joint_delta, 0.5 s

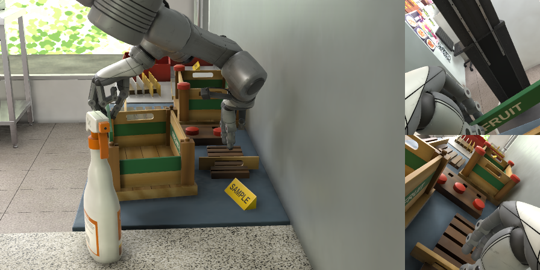R joints 48 46 -69 79 104 -40 -57, 643 -201 880, 2 7 -100, 22 97 7, 13, tips 16 36 134, 26 65 136, 7 65 135, -11 44 71. L joints 74 0 -99 60 -56 81 64, 353 -151 960, -11 7 -99, 99 -3 -11, 2, tips 17 -41 134, 26 -58 135, 7 -60 135, -11 -46 60. Torso joints 910. Base. Camera 229 -1400 1336, 26 91 -33, 96 -27 1

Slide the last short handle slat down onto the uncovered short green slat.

R500500500500500500500501t500500500i500499500m500500500r500500500 L485502501496494485478498t502484494i497508497m499507496r500501501 B500500500
